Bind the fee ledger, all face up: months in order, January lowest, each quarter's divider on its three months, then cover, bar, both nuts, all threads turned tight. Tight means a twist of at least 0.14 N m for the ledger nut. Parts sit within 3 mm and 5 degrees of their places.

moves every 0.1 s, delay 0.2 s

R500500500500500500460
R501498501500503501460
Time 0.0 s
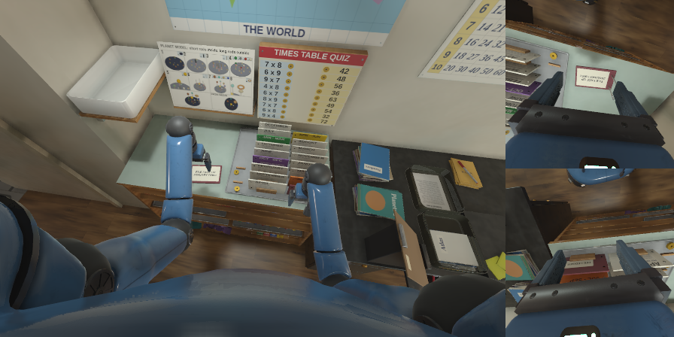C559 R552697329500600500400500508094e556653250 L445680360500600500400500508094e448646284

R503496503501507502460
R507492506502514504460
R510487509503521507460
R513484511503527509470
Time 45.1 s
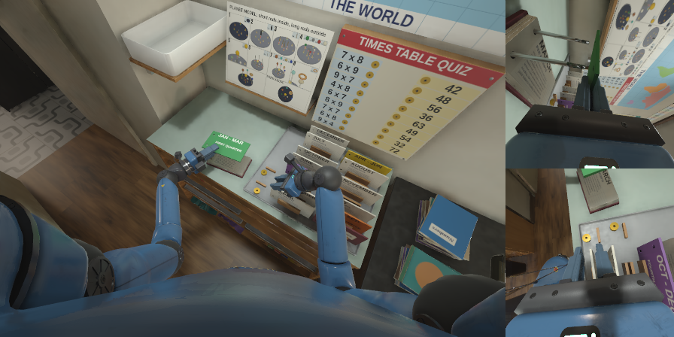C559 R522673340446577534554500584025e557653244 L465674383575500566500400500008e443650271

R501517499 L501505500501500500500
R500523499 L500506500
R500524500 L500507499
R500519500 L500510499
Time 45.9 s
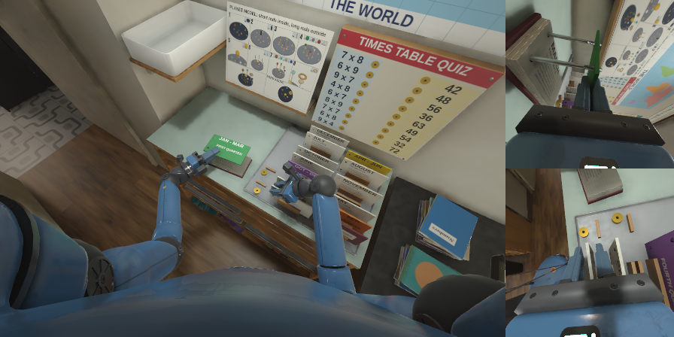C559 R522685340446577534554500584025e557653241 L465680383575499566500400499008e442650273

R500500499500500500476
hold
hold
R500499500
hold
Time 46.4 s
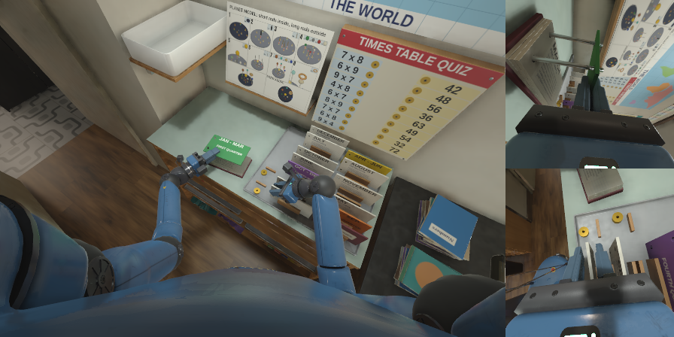C559 R522685340446577534554500584015e557653241 L465680383575499566500400499008e442650273

hold
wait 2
R500495500 L500505500500500500518
R500489500 L500511500
R500479500 L500519500
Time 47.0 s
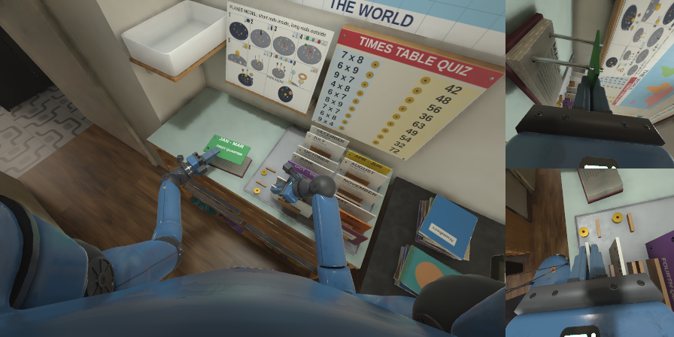C559 R522685340446577534554500584009e557653241 L465680383575499566500400499008e442650273

R500471500 L500525500
R500467500 L500521500
R500466500 L500513500
R500467500 L500506500
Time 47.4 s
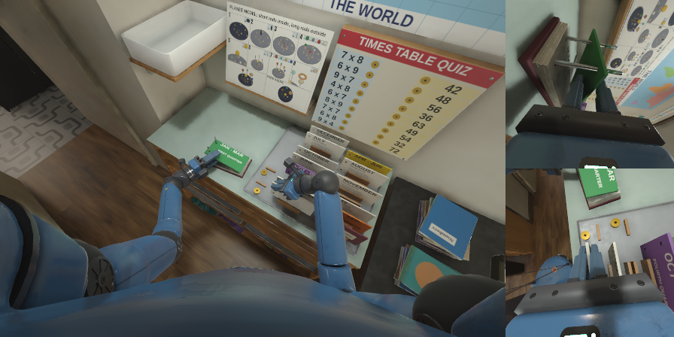C559 R522677340446577534554500584009e557653242 L465688383575499566500400499026e441648278

R500469500500500501500 L501502499
R498472503498500503500 L503499495
R496476507496501506500 L507499489
R494481511495501509500 L517500477
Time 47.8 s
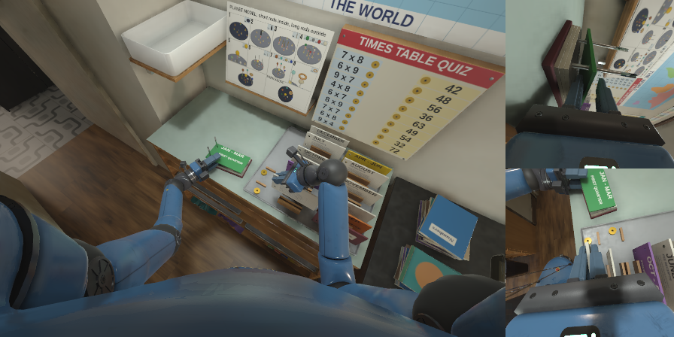C559 R522662340446577535554500584009e557653248 L465692383575499566500400499027e440647281

R492484513494502512500 L526498465501501500506
R492485514493502513500 L530492461506503498500
R492485515493502512500 L530483465511505496500
R492485515493502512500 L528474475517509494500
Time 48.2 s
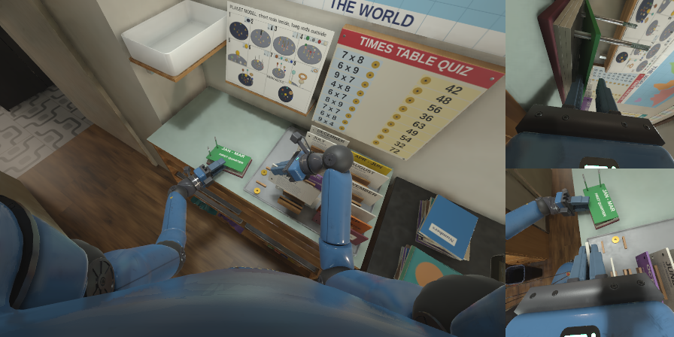C559 R519653345435570529555517582009e557651260 L474691371576498565500400498027e446652264

R491485515493502513500 L525467483522512493500
R491485516493502513500 L522463487525513492500
R492485516493502512500 L522463486526514491500
R493485515493502512500 L522463485526514491500
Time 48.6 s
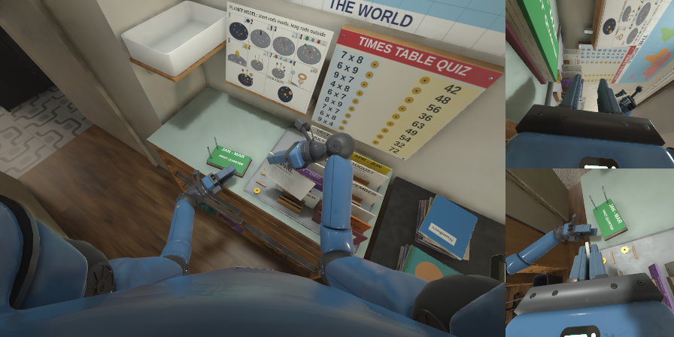C558 R515646352423559524552536578009e558649268 L486679361583475550489405471033e447652265

R492485515493502512500 L522463484525514492500
R492486514493502511500 L522465485524513493500
R492488512494502510500 L523468487521511493500
R491493509496501507500 L525472491514507495500
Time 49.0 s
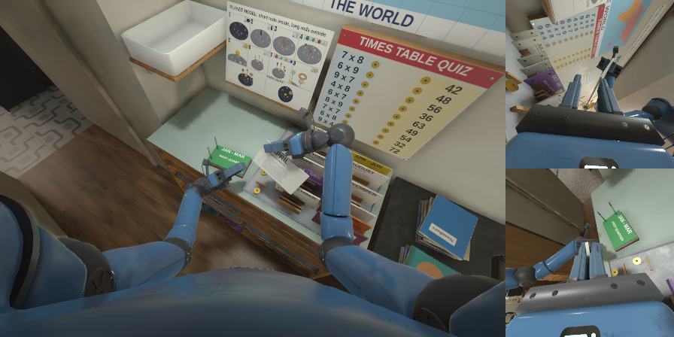C559 R512640359414546520546553571009e559646275 L496663354585451517469425442033e449649277

R491498506498501504500 L526476495507504498500
R494500502 L520483497503502499500
R496501500 L513489498501501500468
L506495499500500500500
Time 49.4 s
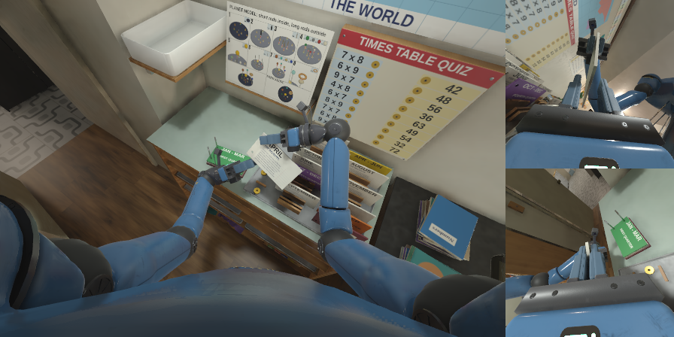C559 R508637362410540519542561567009e558645277 L505652351583445500459438433033e451648279

hold
hold
hold
hold
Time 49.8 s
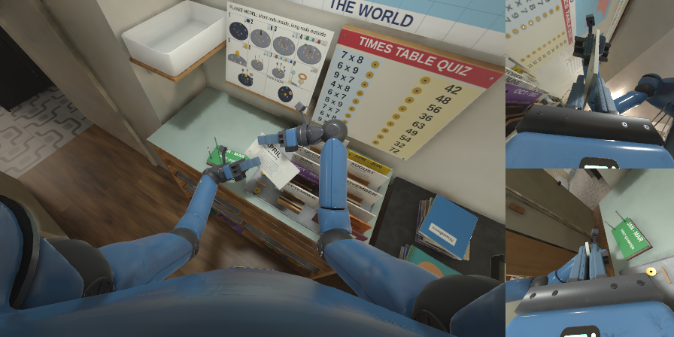C559 R507638362410539520542561567009e558646277 L509649350583444499458439432016e453648279

hold
hold
R500500499500500500520
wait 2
R500499500
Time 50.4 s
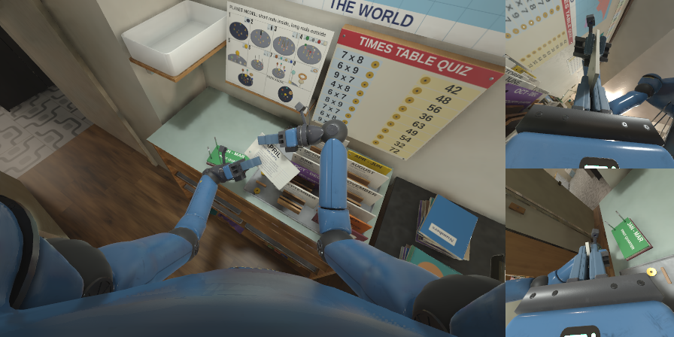C559 R507638362410539520541561567009e558646277 L509649350583444499458439433009e453648279

hold
hold
R504499499 L499501500
R509496498 L496503500
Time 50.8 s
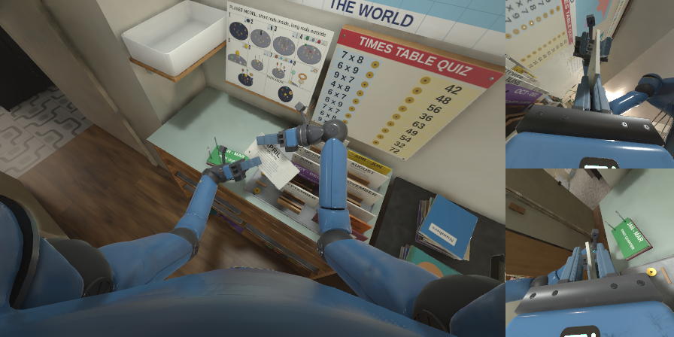C559 R507638362410539520541561567029e558646277 L509649350583444499458439432009e452648279

R519495494501500499500 L490505503498499501500
R531497490502499496500 L483509507495497502500
R541506485504499493500 L475513513490495503500
R546518480506498489500 L470514521483492505500
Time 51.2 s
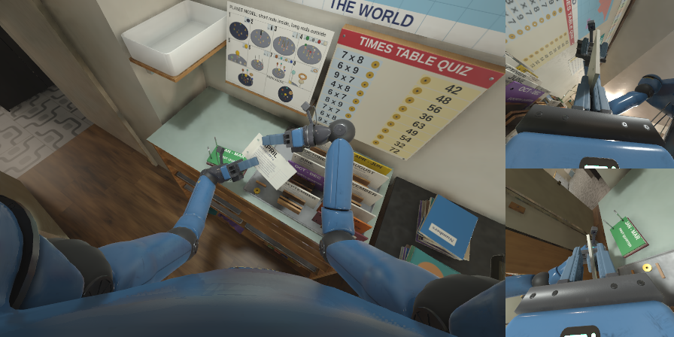C559 R516636360411541520543559568029e561646276 L504652352584446503461436434009e451648279

R549527477508497486496 L467515527479489506500
R550530476509497484500 L465515529478488507500
R550531476509497484500 L465516529477488507500
R550532476509497484500 L464516530477488507500
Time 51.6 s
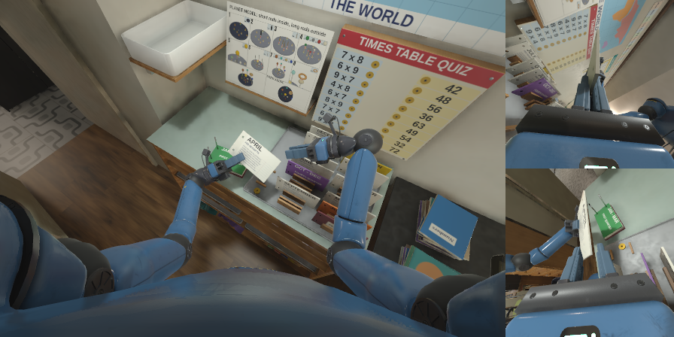C559 R534645352418553522549544575029e564648270 L492658361586456526474419448009e448649275

R551532476509497483500 L464517530477488507500
R551532477509498483500 L464517529477487508500
R548531478509498484500 L467517525479488507500
R545531480508497486500 L473517520483491506500
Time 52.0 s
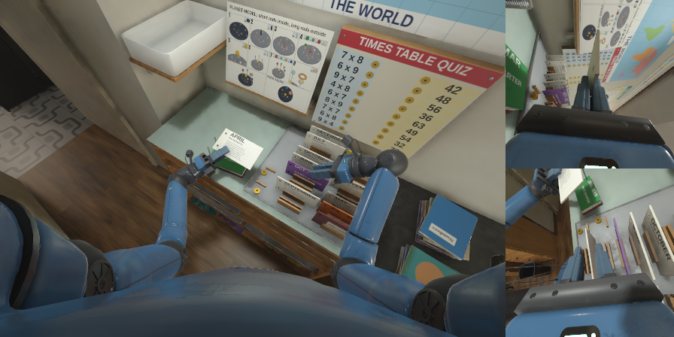C559 R560660340434569529555518582025e565651257 L474667376581483556493402481009e444651270

R534527484506498489500 L482515514488494504500
R520520491503499493500 L491511507494497502500
R509512496501499496500 L497506503
hold
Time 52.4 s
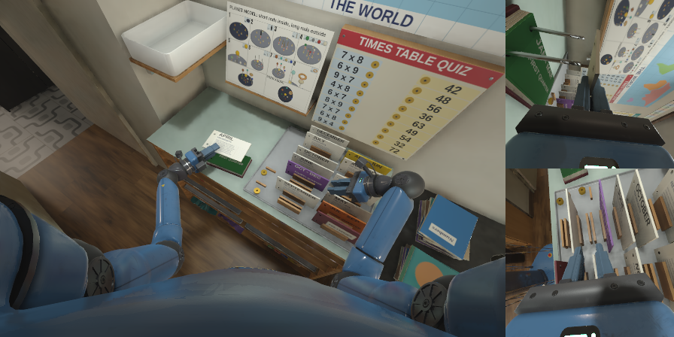C559 R574672334445576534554501584025e564652251 L465673383576500565500400500009e443650271

L501500500500500500500
hold
hold
R501508500 L500502499500500499500
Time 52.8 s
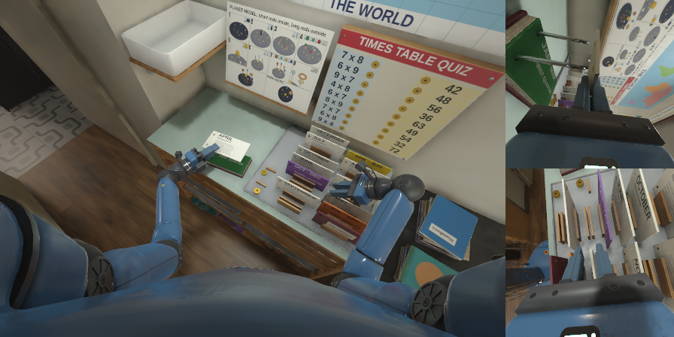C559 R575673333446577534553500585025e564652251 L465674383576500565500400500009e443650271

R501518500 L500505499501500499500
R500523500 L500506499
R500524500 L500506499
R500519499 L500509500
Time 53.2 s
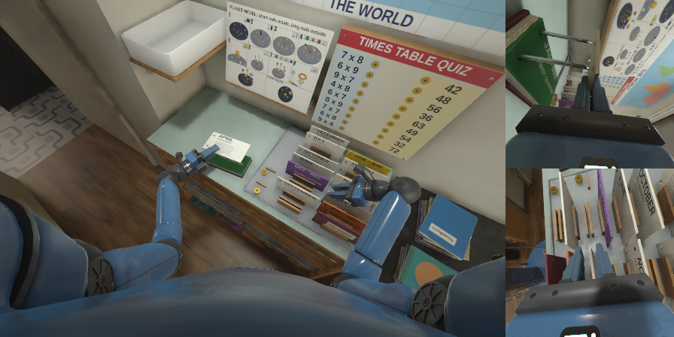C559 R575679333445577534553500585025e563653249 L465676382576499565500400499009e443650272

R500511499 L500512500
R500505500 L500508500
hold
hold
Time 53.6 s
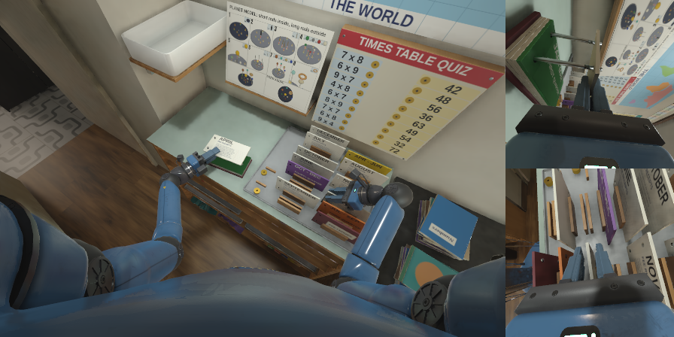C559 R575685333446577534553500585025e562653248 L465680382576499565499400499009e442650273

R500499500500500500476
hold
hold
hold
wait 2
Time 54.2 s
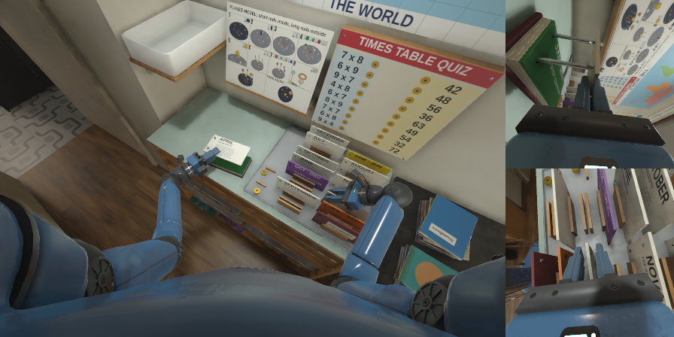C559 R575685333446577534553500585015e562653248 L465680383576499565500400499009e442650273

hold
hold
R500495499501501500500 L500505499500500500511
R500489499501501499500 L500511499
R499482498502500498500 L500519500
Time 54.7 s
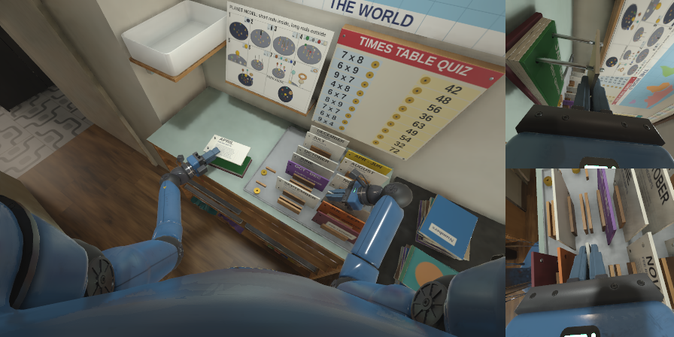C559 R575685333446577534554500584009e562653248 L465680382576499565500400499009e442650274

R498476498503499498500 L500524500
R498474497504500498500 L500520500
R498473497505500497500 L500512500
R497469496507500496500 L500505500
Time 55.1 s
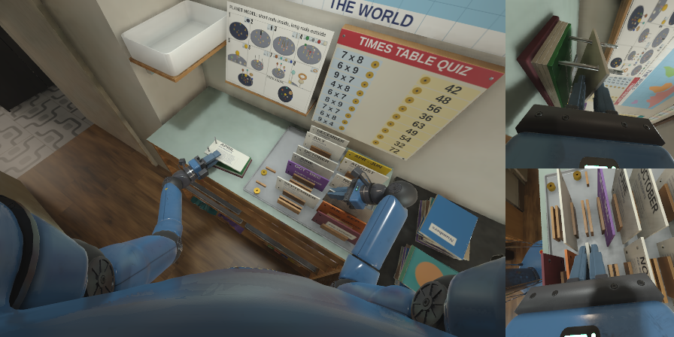C559 R575678333447577537554496584009e561653247 L465688382576499565500400499020e441648278

R495465496507500496500 L501501498
R487466500504500499500 L503499495
R478471506500500504500 L507500490
R468478514495501509500 L516500477
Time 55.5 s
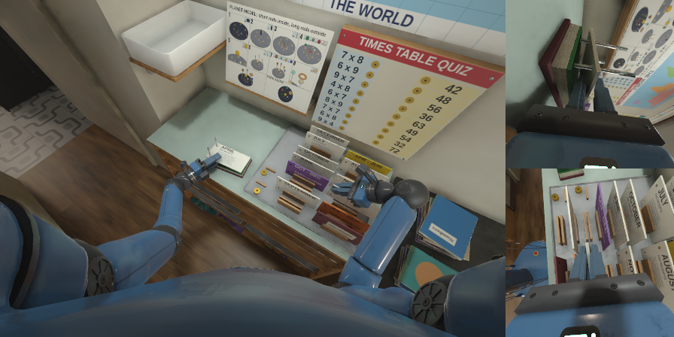C559 R573664331452576544554485583009e560653245 L465691382576499565500400499020e440647280

R461483520492501513500 L526498465501501499512
R457485521490501515500 L530492462505503498500
R456484521490501516500 L530483466511505496500
R456484522490501516500 L527474474518509494500
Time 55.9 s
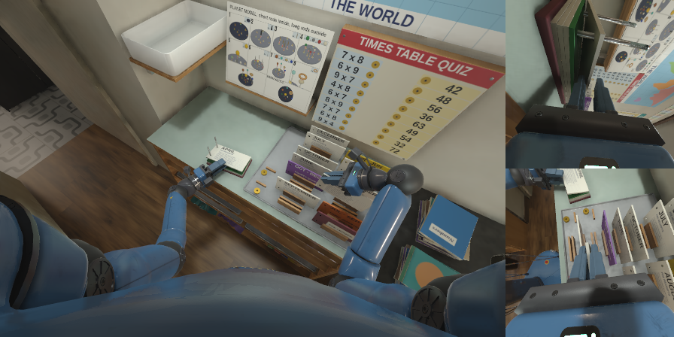C559 R558653338442571539556500583009e563652254 L474691371576498565499400498020e446652263

R457485522489502515500 L524467482523512493500
R456485523489502515500 L522464487525513492500
R456484524490501516500 L522464486525513491500
R457484523490501516500 L522463485525514491500
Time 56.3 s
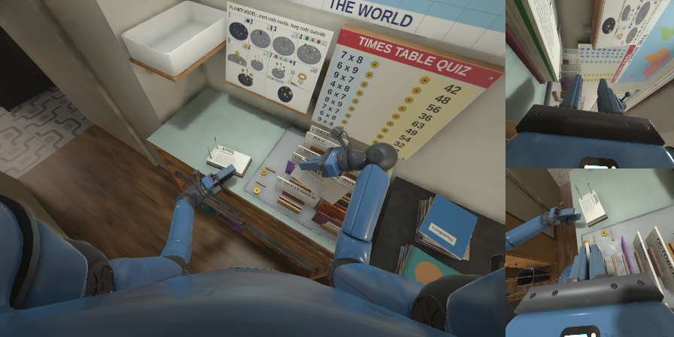C558 R540647346429563531555523580009e563651262 L484680361582478552490404475032e447652263

R458484522489502515500 L522464485526514492500
R460485520490502514500 L522466485524512493500
R464487519492502513500 L522468487520511494500
R473493514494501509500 L524471491514508495500
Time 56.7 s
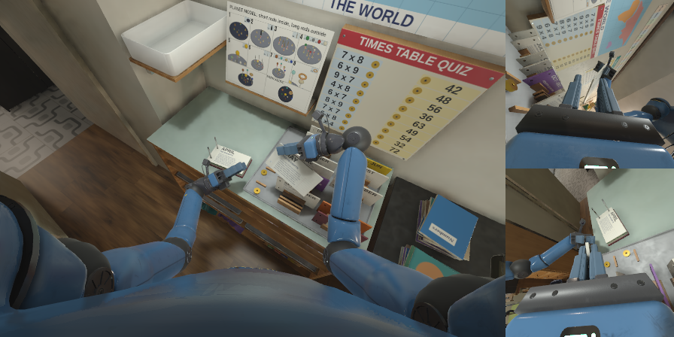C559 R521640356416550523548548573009e561648272 L494664355585453521471422444032e448650275

R482498508497501505500 L526476495508504497500
R491500504 L521483497
R496501501 L513490498500500500468
L506496499
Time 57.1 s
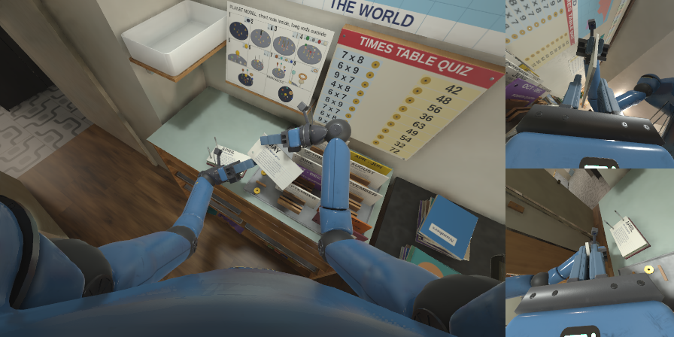C559 R509637362410539520542561568009e558646277 L505652351583444500459439433032e452648280

L502499500500500500500
hold
hold
hold
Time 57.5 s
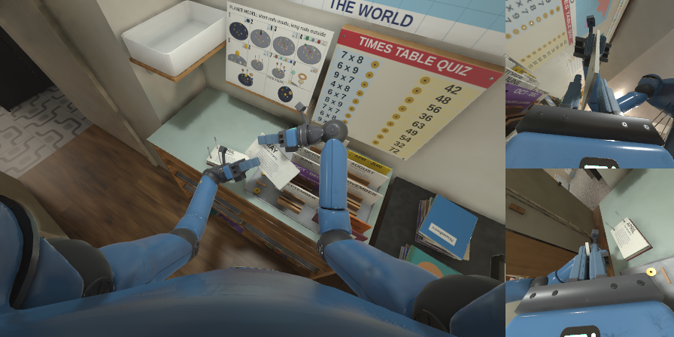C558 R507637362410539520542561568009e558646277 L509649350583444499458439433032e453648279

hold
hold
hold
hold
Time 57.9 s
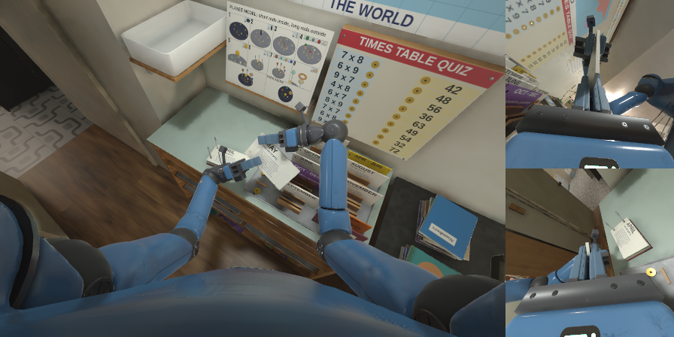C559 R507637362410539520542561568009e558646277 L509649350583444499458439433009e453648279

hold
R500500500500500500520
hold
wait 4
R501499499 L499500500
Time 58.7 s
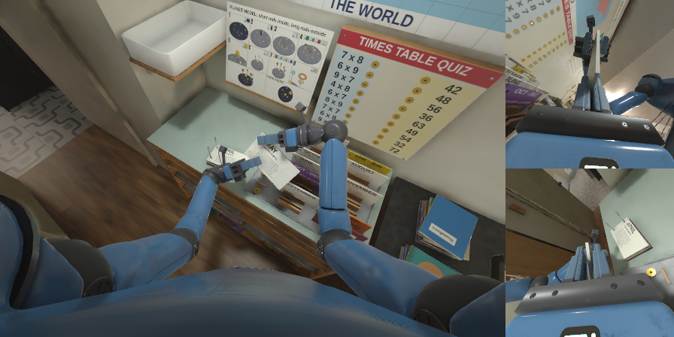C559 R507638362410539520542561568025e558646277 L509649350583444499458439433009e453648279

R506497498 L497501500
R513495497500500499500 L493504501
R522496498501499497500 L486508505497498501500
R528501500503499495500 L479511510492496503500
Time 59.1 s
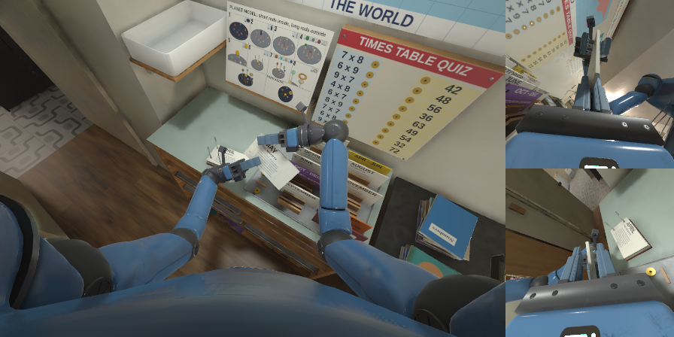C559 R509637362410539520542561567029e559646277 L508650350583444499458439433009e452648279

R530512505505499491500 L473513517486493504500
R528522510507498487496 L469514524481490505500
R526529513508497485500 L466515528478489507500
R526531515509497484500 L464516530477488507500
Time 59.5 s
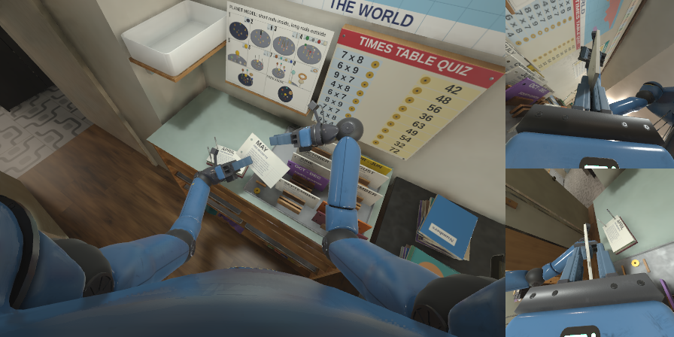C559 R521640363415547521547552571029e562645279 L498655356585449515467427440009e448649275

R526532515509497484500 L464517530477487507500
R527531516509498484500 L465517529477487507500
R527530516509498484500 L465517529477488507500
R526530515509498484500 L465517527477488507500
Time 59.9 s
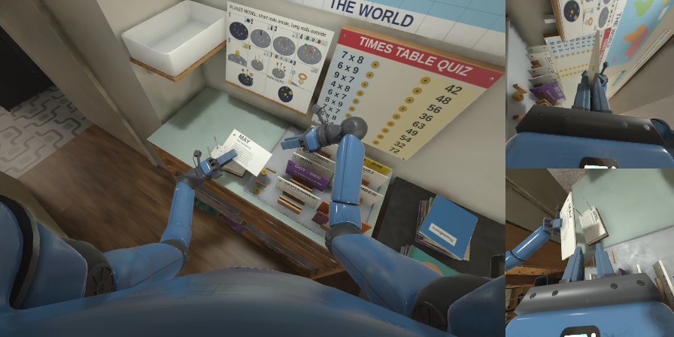C559 R533654370427563525553530580025e564643281 L482663369584470545485407465009e445651270

R524530514509498485500 L470517523481489506500
R521529512508498487500 L476517517485492505500
R514522508505499492500 L486513510491496503500
R507515504502500496500 L495508504
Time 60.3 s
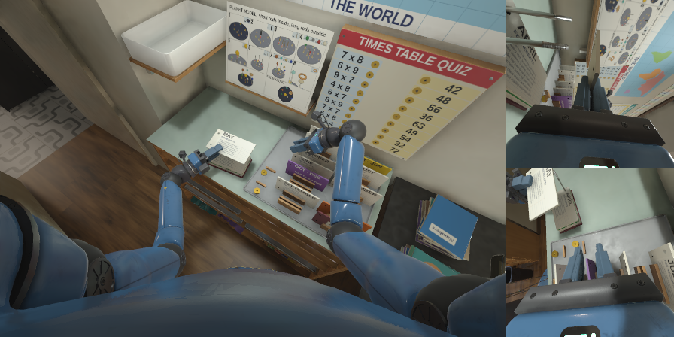C559 R543666376440573531554509584025e564643282 L469670380577492563497400492009e444651269

R503507501501500498500 L499504501
L500501500500499500500
hold
hold
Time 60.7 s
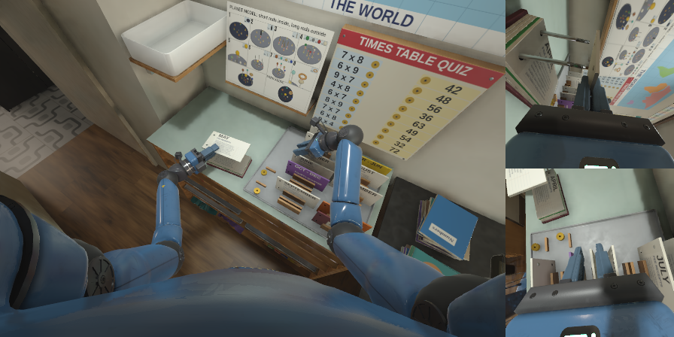C559 R547673378445577534553500585025e565643281 L465674382575500566500400500009e443650270

R500508500 L501501499
R500517500 L501504499501501500500
R500523500 L500505500
R500524500 L499505501
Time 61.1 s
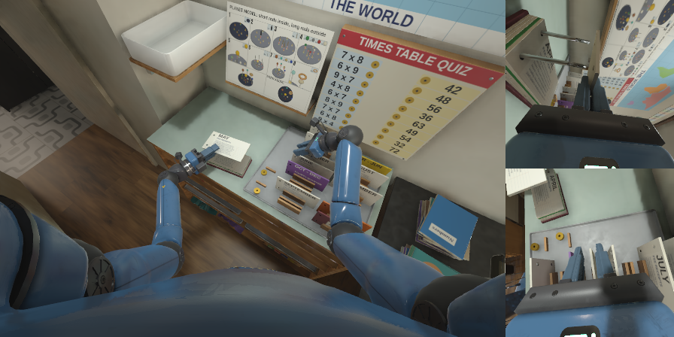C559 R547676378446577534553500585025e564644281 L465675382575500567500400500009e443651270

R500519499 L500510500
R500511499 L500512499
L500508499
R500501500
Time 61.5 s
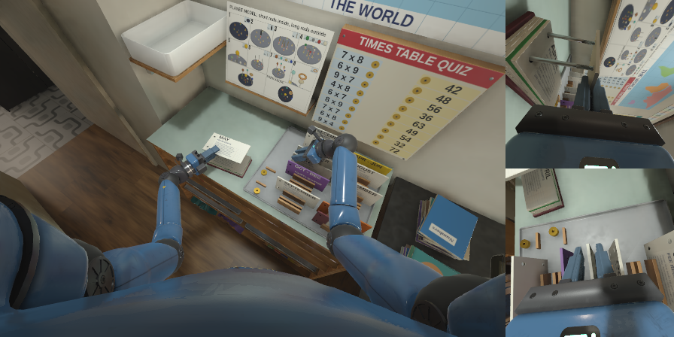C559 R547685378445577534553500585025e564644280 L465679382575499566500400499009e442650272

hold
R500499500500501500476
hold
R500500499500500500500
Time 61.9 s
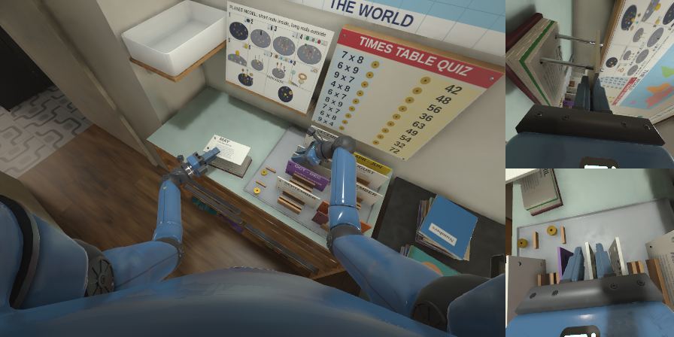C559 R547685378446577535554500584025e564644280 L465680382575500566500400499009e442650273

hold
hold
hold
hold
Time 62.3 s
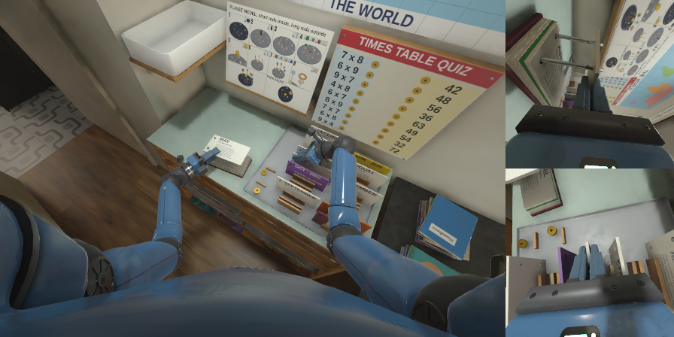C559 R547685378446577535554500584009e564644279 L465680382575499566500400499009e442650273

hold
R500495500 L500505500500500500512
R500488500 L500511500
R500479500 L500517500
R500471500 L500521500
R500467500 L500517499
